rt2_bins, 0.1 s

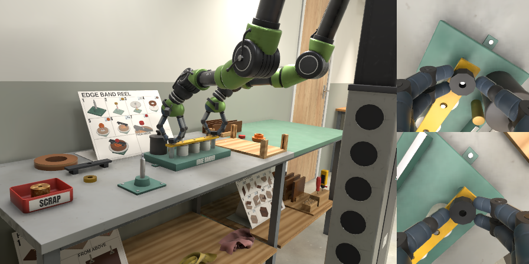R 557 -128 110, -1 -1 -100, -68 -74 1, 27, tips 0 -24 144, 12 21 146, -12 20 146. L 556 133 111, -1 -1 -100, 90 43 -1, 27, tips 0 24 144, 12 -19 145, -12 -21 146. Base. Camera -314 982 380, 64 -74 -19, -75 -66 5

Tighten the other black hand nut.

0 128 128 128 129 128 174 194 128 128 127 128 128 128 128 128 128 128 129 128 128 128 173 178 128 131 129 128 128 128 128 127 129 128 128 128
